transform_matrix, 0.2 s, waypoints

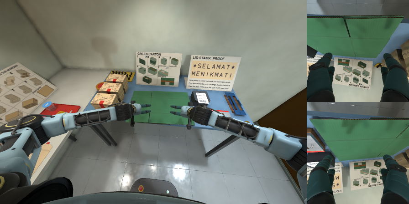R 538 -135 146, 67 17 -73, -12 99 12, 112, tips 19 -66 131, 19 66 131, -19 66 131, -19 -66 131. L 527 138 145, 68 -12 -73, 5 99 -12, 112, tips 19 66 131, 19 -66 131, -19 -66 131, -19 66 131. Base. Head 6 49. Camera 132 8 670, 65 6 -75, 10 -100 0
right matrix: -0.736 -0.121 0.666 0.538 -0.007 0.985 0.171 -0.135 -0.677 0.121 -0.726 0.146; gripper: 0.112; thumb: 0.019 -0.066 0.131; index: 0.019 0.066 0.131; middle: -0.019 0.066 0.131; ring: -0.019 -0.066 0.131
left matrix: -0.735 0.046 0.677 0.527 -0.049 0.991 -0.121 0.138 -0.676 -0.122 -0.726 0.145; gripper: 0.112; thumb: 0.019 0.066 0.131; index: 0.019 -0.066 0.131; middle: -0.019 -0.066 0.131; ring: -0.019 0.066 0.131
base: 0.000 0.000 0.000
head: 0.098 0.851

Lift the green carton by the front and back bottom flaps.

right matrix: -0.738 -0.120 0.664 0.531 -0.007 0.985 0.170 -0.166 -0.675 0.121 -0.728 0.116
left matrix: -0.737 0.042 0.674 0.524 -0.057 0.991 -0.124 0.167 -0.673 -0.129 -0.728 0.115
base: 0.000 0.001 0.000
head: 0.101 0.851
